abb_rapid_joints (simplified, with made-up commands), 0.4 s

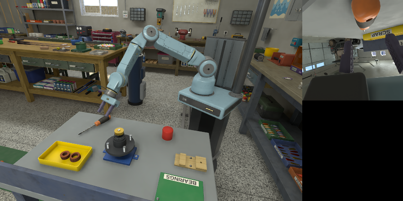R joints 50 61 38 93 29 -3 104, 700 -228 59, 70 10 -70, -15 99 -1, 51. Torso joints 577. Camera 1024 470 505, -63 -63 -46, -72 70 3
MoveAbsJ [49.6,61.2,38.0,92.6,29.3,-3.1,103.8], v10, fine, tool0;
g_MoveTo 50.6;
Set_torso [577.4];

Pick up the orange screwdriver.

MoveAbsJ [50.4,66.3,39.8,91.8,28.3,-6.7,102.9], v100, fine, tool0;
